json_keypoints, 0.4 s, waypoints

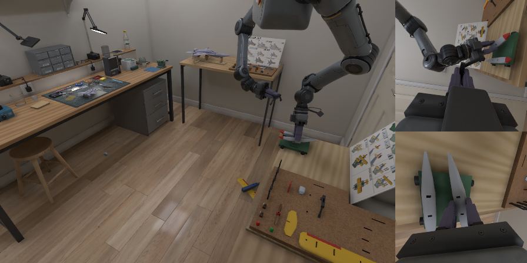R 191 -70 893, -4 -40 -92, -13 -91 40, 25. L 96 118 1035, 65 -76 0, 0 0 -100, 9. Base. Camera -253 -1047 1534, -6 84 -55, 100 8 1
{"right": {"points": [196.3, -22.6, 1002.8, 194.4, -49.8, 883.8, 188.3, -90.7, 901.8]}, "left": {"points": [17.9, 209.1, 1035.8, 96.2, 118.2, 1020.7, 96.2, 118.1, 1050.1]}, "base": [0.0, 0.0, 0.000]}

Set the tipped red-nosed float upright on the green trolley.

{"right": {"points": [176.3, -82.7, 1016.1, 183.8, -77.2, 896.0, 177.5, -96.2, 896.4]}, "left": {"points": [18.1, 208.3, 1035.5, 96.3, 117.3, 1025.2, 96.4, 117.3, 1045.2]}, "base": [0.0, -0.1, 0.000]}
